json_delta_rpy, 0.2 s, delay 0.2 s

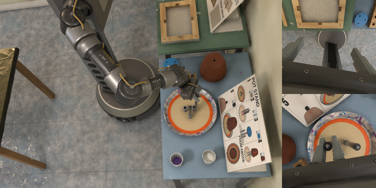R 612 -333 172, 47 -9 -88, -19 -98 0, 15. L 361 140 414, 0 0 -100, 0 -100 0, 110. Camera 660 -912 1549, -23 37 -90, 97 21 -16

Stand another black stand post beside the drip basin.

{"right": {"position": {"x": -0.8, "y": -2.6, "z": 0.0}, "grip": 0.00}, "left": {"position": {"x": 0.0, "y": -0.2, "z": 0.0}}}
